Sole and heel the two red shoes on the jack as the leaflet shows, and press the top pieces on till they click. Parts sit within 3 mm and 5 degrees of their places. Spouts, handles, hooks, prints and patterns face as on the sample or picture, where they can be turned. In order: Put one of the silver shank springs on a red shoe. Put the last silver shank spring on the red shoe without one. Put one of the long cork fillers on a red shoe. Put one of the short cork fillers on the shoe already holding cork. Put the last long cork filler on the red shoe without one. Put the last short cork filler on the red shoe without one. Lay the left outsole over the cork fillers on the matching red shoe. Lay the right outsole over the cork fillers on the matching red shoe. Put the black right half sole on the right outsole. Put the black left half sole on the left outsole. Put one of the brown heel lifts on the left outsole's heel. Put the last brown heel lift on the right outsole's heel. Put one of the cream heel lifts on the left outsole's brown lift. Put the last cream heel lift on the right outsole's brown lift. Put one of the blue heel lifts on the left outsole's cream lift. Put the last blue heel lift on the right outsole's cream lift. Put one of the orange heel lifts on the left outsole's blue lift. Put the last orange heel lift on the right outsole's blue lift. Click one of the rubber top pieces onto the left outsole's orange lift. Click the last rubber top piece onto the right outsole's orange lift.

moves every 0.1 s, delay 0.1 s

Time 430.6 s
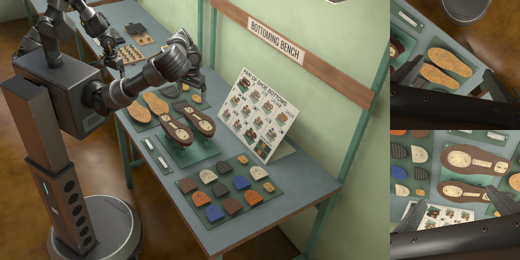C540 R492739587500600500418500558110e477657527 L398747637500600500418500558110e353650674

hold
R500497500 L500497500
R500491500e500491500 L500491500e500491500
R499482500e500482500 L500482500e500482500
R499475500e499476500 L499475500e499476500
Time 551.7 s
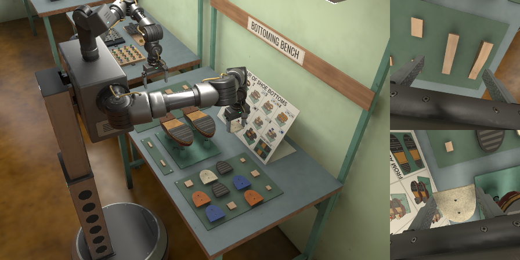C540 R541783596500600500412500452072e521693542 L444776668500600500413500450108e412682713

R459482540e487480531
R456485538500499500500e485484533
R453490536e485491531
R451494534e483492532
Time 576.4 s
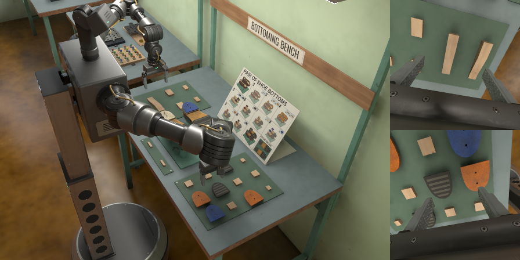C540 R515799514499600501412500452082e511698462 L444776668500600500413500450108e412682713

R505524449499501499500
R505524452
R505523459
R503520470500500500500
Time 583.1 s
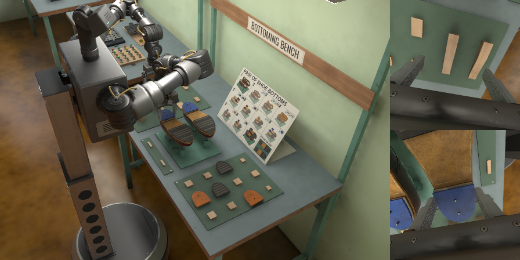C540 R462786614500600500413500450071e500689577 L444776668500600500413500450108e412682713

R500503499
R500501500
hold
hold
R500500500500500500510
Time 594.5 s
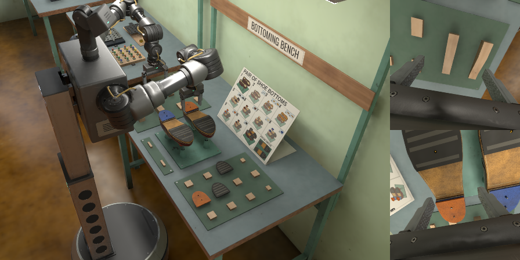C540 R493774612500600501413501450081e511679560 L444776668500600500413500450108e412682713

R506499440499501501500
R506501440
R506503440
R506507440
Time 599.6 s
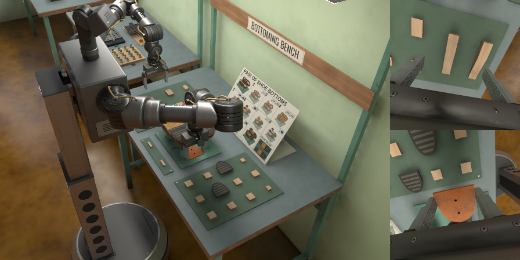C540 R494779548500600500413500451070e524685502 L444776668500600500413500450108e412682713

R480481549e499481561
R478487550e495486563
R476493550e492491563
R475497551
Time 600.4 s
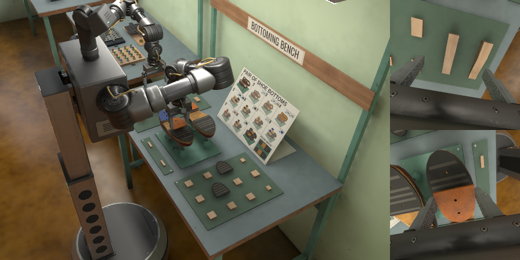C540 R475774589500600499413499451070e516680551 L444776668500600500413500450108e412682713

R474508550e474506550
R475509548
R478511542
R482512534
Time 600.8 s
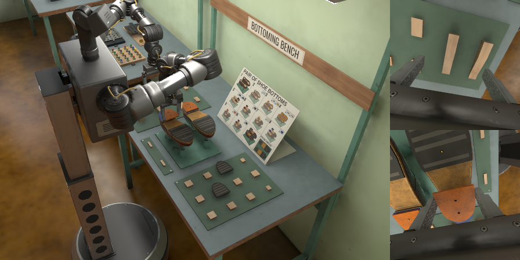C540 R465778608500600499413499451070e505683570 L444776669500600500413500450108e412682713

R488514523
R493511513
R497506505
R500501501
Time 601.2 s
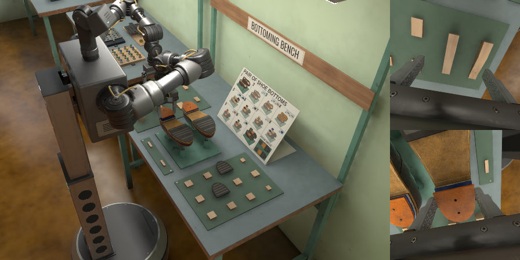C540 R462782615500600500413500451070e501687576 L444776668500600500413500451108e412682713

hold
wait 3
R500501499
R501502499501499500500
R500503499
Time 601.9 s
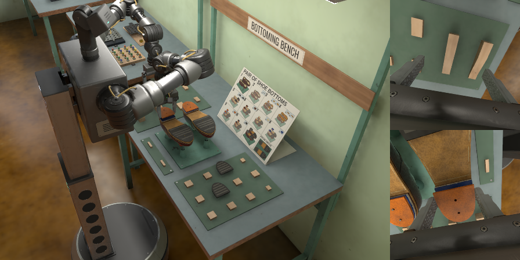C540 R462783614500600500413500450070e501688576 L444776668500600500413500450108e412682713

R500504499500500500500
R500505499
R500505500
R500505500
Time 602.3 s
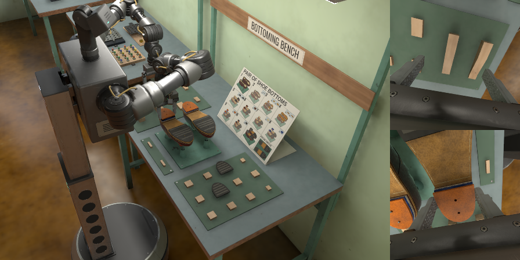C540 R462784614500600500413500450070e501689576 L444776668500600500413500450108e412682713

R500504500
R500503500
hold
hold
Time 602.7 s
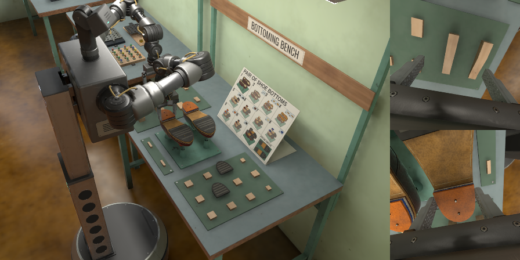C540 R462786614500600500413500450070e501690576 L444776668500600500413500450108e412682713

R500500500500500500509
hold
hold
hold
R500498499
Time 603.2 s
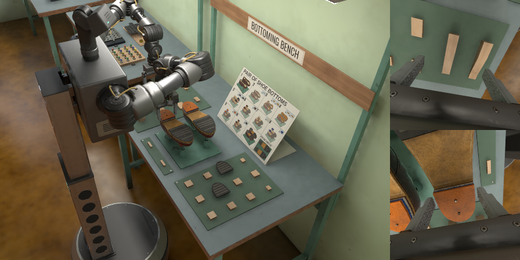C540 R462786614500600500413500450079e501690576 L444776668500600500413500450108e412682713

R500487499
R502476498
R515473488
R529478475e521479468
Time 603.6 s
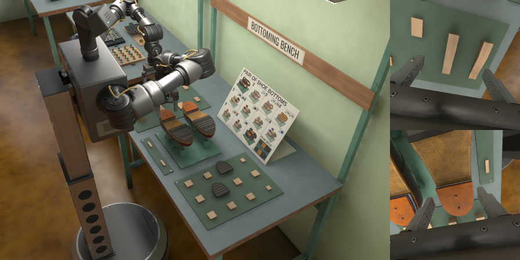C540 R464778613500600500413500450079e503685573 L444776669500600500413500450108e412682713

R540485466e527483457
R545492463e528489452
R546496462e527494449
R545498463e523496449
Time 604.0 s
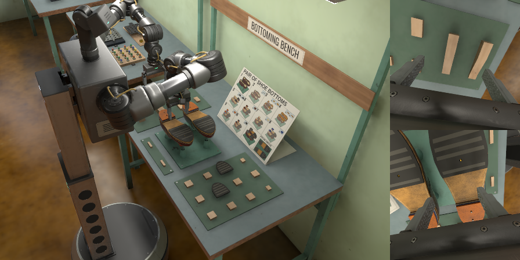C540 R481774599499600501413500450079e514679554 L444776668500600500413500450108e412682713

R544500463
R544502463
R544506463
R545510463
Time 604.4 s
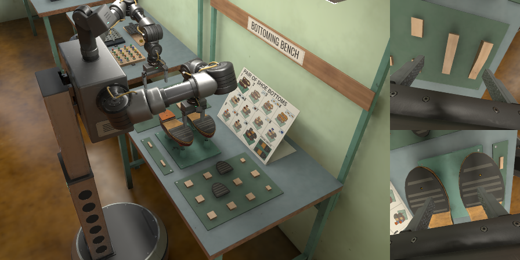C540 R499775584499600501413500450079e522680533 L444776668500600500413500450108e412682713

R543516464e508510458
R542521466e506512462
R537529469
R534536472
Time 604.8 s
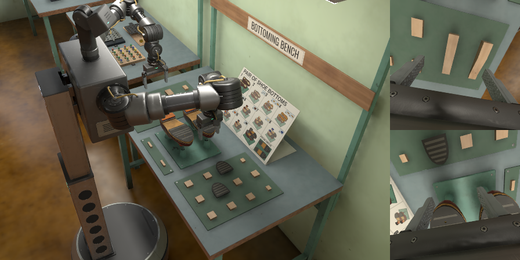C540 R516783570499600500413500450079e525685517 L444776668500600500413500450108e412682713

R529543475
R526547479500499499500
R521548482
R516543486e500525498
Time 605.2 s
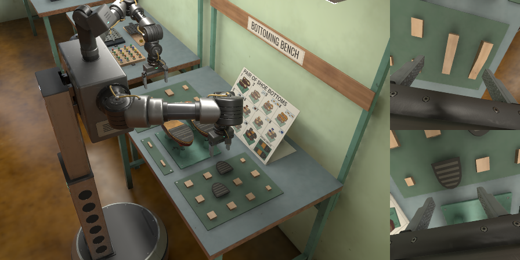C540 R527802561499600500414500449079e526698510 L444776668500600500413500450108e412682713

R511535491e499519499
R506525496
R502514498
hold
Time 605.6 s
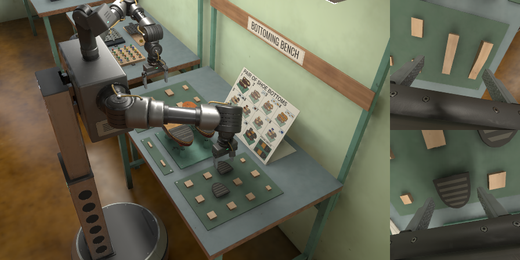C540 R530813558500600500414500449079e525705511 L444776668500600500413500450108e412682713

hold
hold
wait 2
R500507501
R500513502
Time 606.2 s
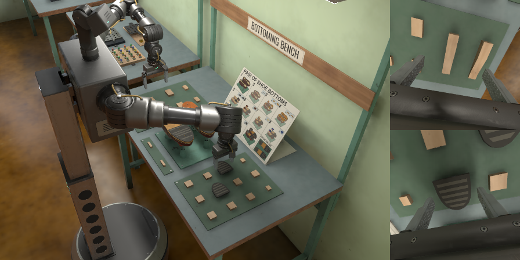C540 R530814559500600500414500449079e525705511 L444776668500600500413500450108e412682713

R500515501
R500511501
R500506500
hold
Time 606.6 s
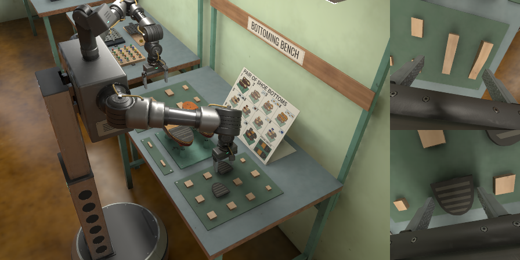C540 R530818559500600500414500449079e525709512 L444776668500600500413500450108e412682713

hold
hold
R500500500500500500482
hold
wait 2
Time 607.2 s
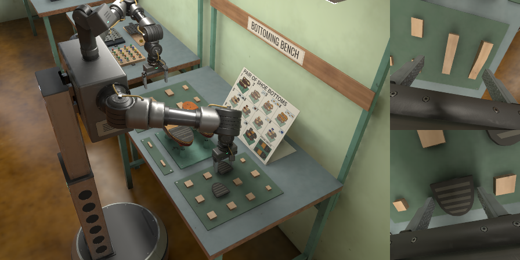C540 R530818559500600500414500449069e525709512 L444776668500600500413500450108e412682713

hold
hold
R500493501
R501481504500500500495
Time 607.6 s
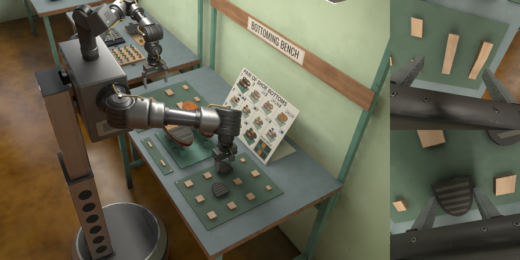C540 R530818559500600500414500449065e525708512 L444776668500600500413500450108e412682713

R503467511
R505456520
R506450526e501466516
R507448530e499465522
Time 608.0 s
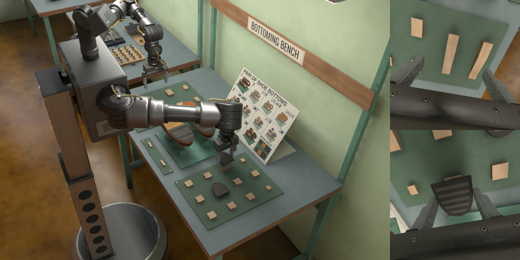C540 R532802566500600501414500449065e526698515 L444776668500600500413500450108e412682713

R505449533e498467523
R502451536e496469526
R497456539500501500500e494473531
R489464542e492478535
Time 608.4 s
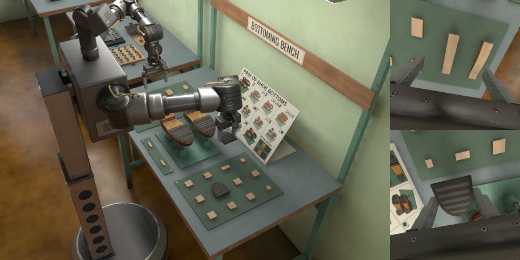C540 R532782580500600500414500450065e524686526 L444776668500600500413500450108e412682713

R481470546
R473479548
R468488548
R464495546
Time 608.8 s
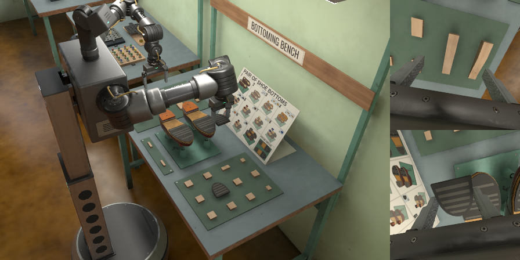C540 R523773599500600500413500450065e520681542 L444776668500600500413500450108e412682713

R461500544e483500543
R459502544
R458505543
R458508542
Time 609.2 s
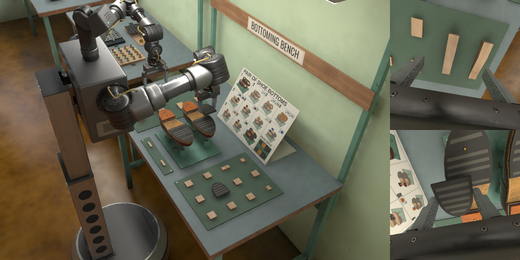C540 R507774617500600500413500450065e512682560 L444776668500600500413500450108e412682713

R460511541
R463512538
R470514530
R480515520
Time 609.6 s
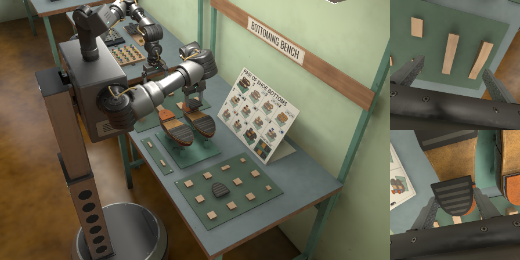C540 R492779632500600500413500450065e502688576 L444776669500600500413500450108e412682713

R489513511
hold
hold
hold
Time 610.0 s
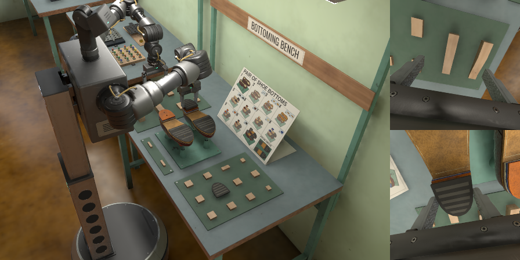C540 R489782635500600500413500450065e499690579 L444776668500600500413500450108e412682713

hold
hold
R499501499500501500500
hold
R499503499
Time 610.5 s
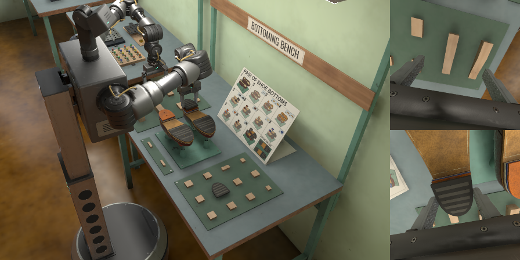C540 R489782634500600500413500451065e499691578 L444776668500600500413500450108e412682713

R500505499
R500507499
R500506500
R499507499500500501500
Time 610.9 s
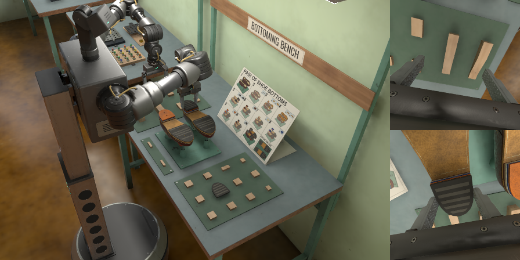C540 R489784634500600501413501451066e499692578 L444776668500600500413500450108e412682713

R499509499
R499511499
R499513499
R499515499
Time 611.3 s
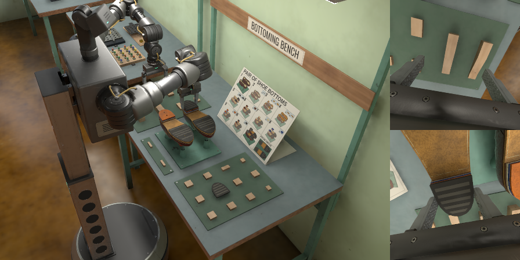C540 R489784634500600501413501451067e499692578 L444775668500600500413500450108e412682713

R499517499500500501490
R499519499
R502501501500500500500
hold
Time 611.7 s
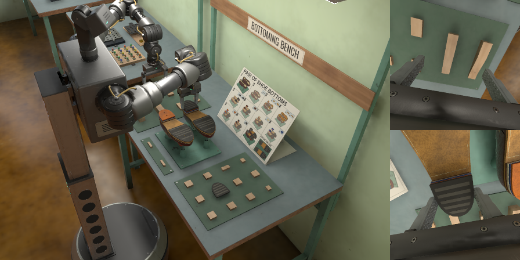C540 R489784634500600501413501451068e499693579 L444775668500600500413500450108e412683713

hold
hold
hold
hold
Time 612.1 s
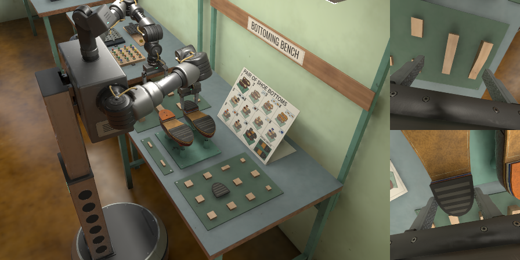C540 R489784634500600500413500451068e499693579 L444775668500600500413500450108e412682713

hold
R501500501
hold
R502499501
hold
hold
R500500500500500500500
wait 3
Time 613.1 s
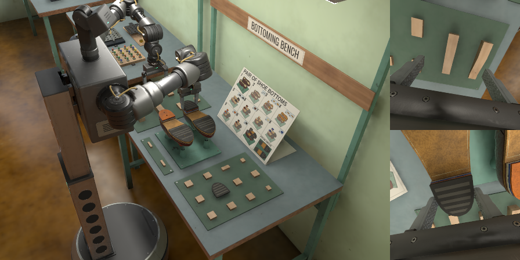C540 R489784634500600500413500451068e499692579 L444776668500600500413500450108e412682713

R500500500500500500511
hold
hold
hold
R502496497
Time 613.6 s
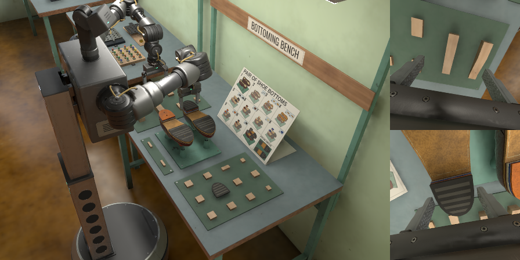C540 R489784635500600500413500451079e499692579 L444776668500600500413500450108e412682713

R508487491501500499500
R516480481e515477480
R525480467e522474469 L500500499
R532484457e527478459
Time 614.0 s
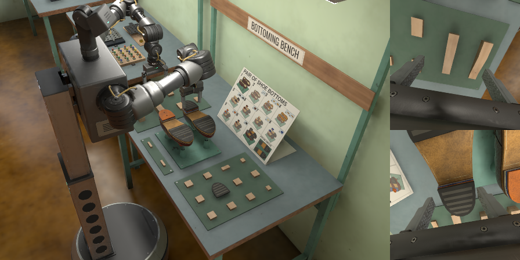C540 R495778628501600501413501451079e505685571 L444776669500600500413500450108e412682713

R535488452e529486453
R536492451e527489450
R534496449e524492450
R531499448
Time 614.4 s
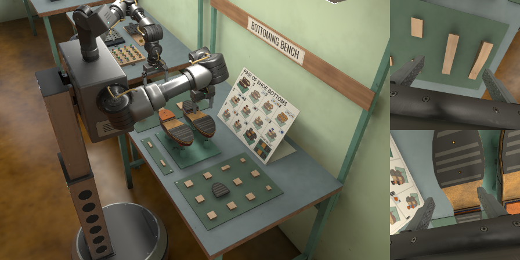C540 R509774608500600501413501451079e516680552 L444776668500600500413500450108e412682713

R528503447
R525508445
R521513443
R516516444
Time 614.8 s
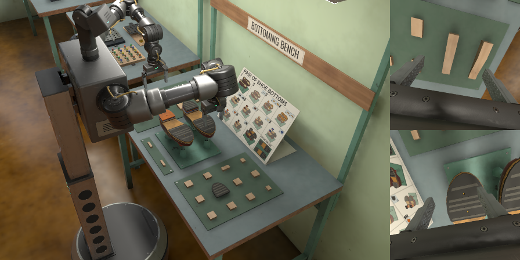C540 R519777586500600501413501451079e523682530 L444776668500600500413500450108e412682713

R512520445
R509523445
R506525445
R504527445
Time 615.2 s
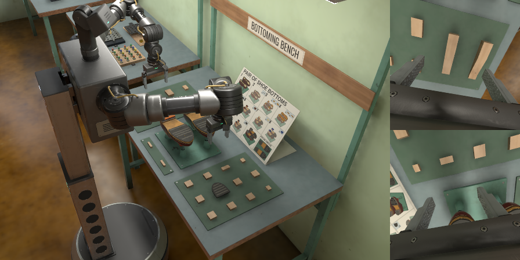C540 R523786564500600501413501451079e525688509 L444776668500600500413500450108e412682713

R502529447
R501531447
R500532448e492516458
R500532450500499500500e490519459
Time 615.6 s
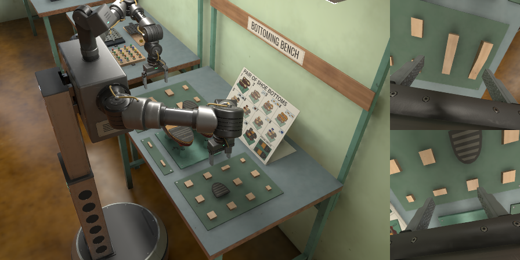C540 R524798542500600501413501451079e523695491 L444776668500600500413500450108e412682713

R500533455e488522461
R500531463
R501526474
R500520484
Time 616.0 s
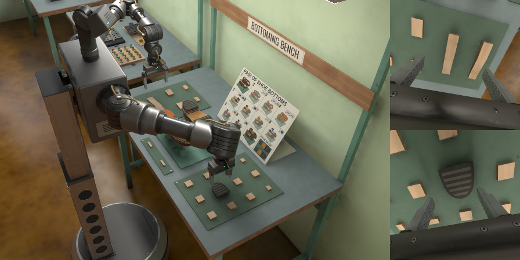C540 R524811527500600501413500450079e519703478 L444776668500600500413500450108e412682713

hold
R500502499
hold
hold
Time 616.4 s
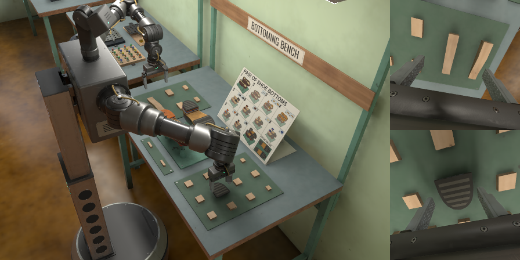C540 R524813525500600501413501450079e518705477 L444776668500600500413500450108e412682713

R499506500
R499513500
R499514500
R500511500
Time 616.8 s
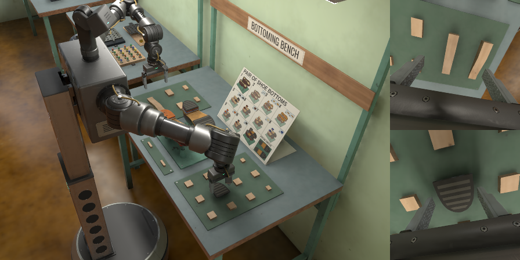C540 R524817525500600501413501450079e519707478 L444776668500600500413500450108e412682713

R499506500
hold
R500500500
hold
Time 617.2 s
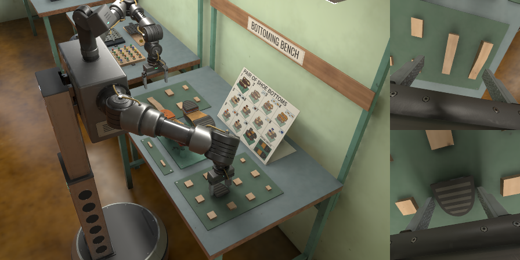C540 R524819525500600501413501450079e519708479 L444776668500600500413500450108e412682713

hold
R500500500500500500482
hold
hold
hold
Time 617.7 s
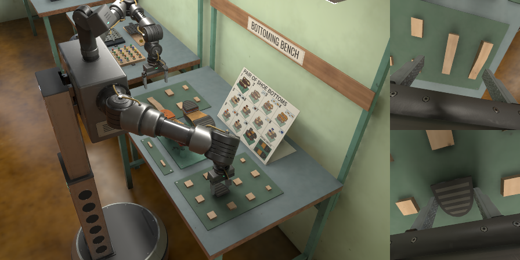C540 R524819525500600501413501450065e519708479 L444776668500600500413500450108e412682713

R499494505
R499484513
R499472523500500500495
R497462531
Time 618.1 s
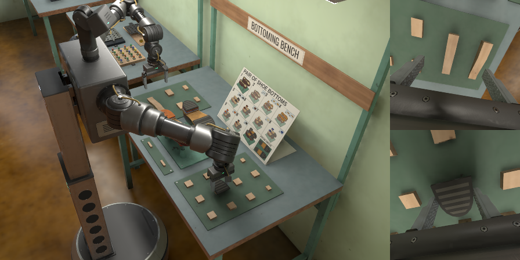C540 R524813530500600501413501450065e520706481 L444776668500600500413500450108e412682713

R495456538
R492456541
R489458543
R485461544
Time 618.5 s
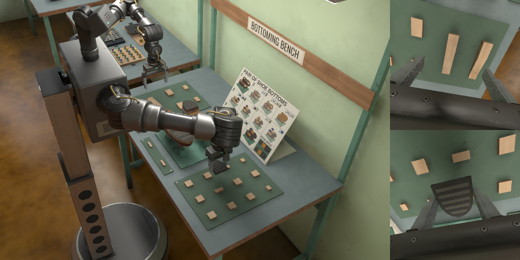C540 R521796546501600501413501450065e523696492 L444776668500600500413500450108e412682713

R481465545
R477469546
R473473547e502480549
R469477547e499482553
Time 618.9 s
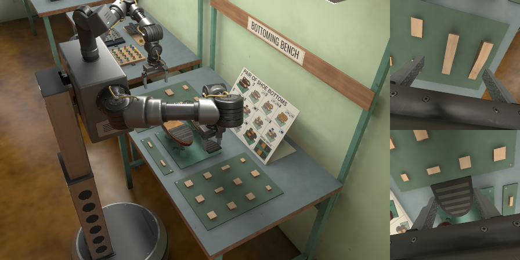C540 R512782564500600501413501450065e525688511 L444776668500600500413500450108e412682713

R465482546e496484554
R462487545e491482558
R460492545e487483560
R458495544
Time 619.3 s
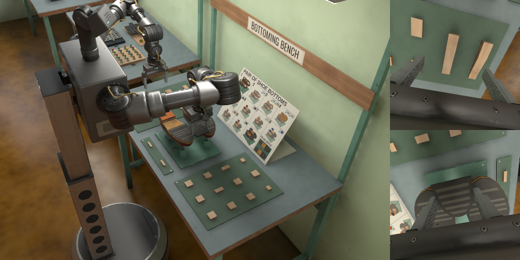C540 R497777583500600500413501450065e522681534 L444776668500600500413500450108e412682713

R457498543
R456500542
R456502542
R455503542e472504554
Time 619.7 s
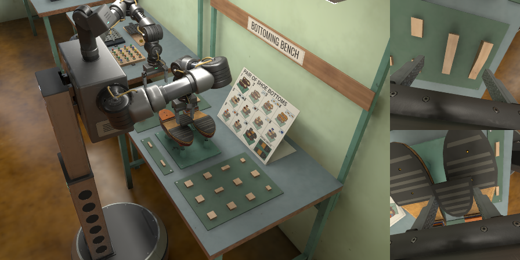C540 R480777600500600500413500450065e514682556 L444776668500600500413500450108e412682713

R457505540e470504550
R460507538
R467510531
R477512522
